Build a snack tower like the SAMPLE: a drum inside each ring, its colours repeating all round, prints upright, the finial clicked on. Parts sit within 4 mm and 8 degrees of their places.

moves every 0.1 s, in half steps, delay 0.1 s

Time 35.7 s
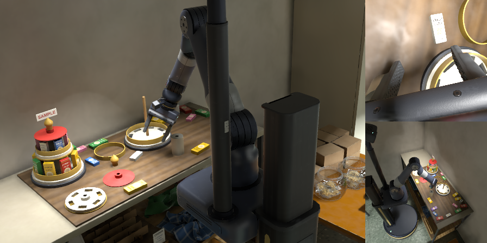C524 R461691652455589492415460534074e508571611

R543482505464566516500
R543484505463566518500
R543486503463566520500
R545490503464566520500
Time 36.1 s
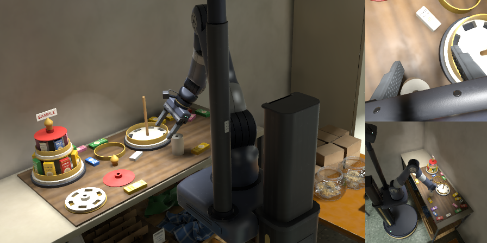C524 R471687654439579496456470585074e517569612

R545494503466562523500
R541502504466560523500
R536510505470554522500
R525512501481538515500
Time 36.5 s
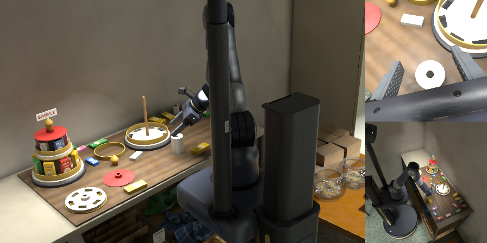C524 R480687655427568509504491600074e525569613

R513508500487522509500
R504504499494508505500
hold
hold
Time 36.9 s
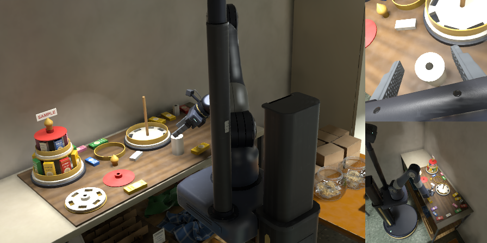C524 R483688655425564515519500598074e528571616

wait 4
R498500499
hold
hold
hold
R501508498500500500492
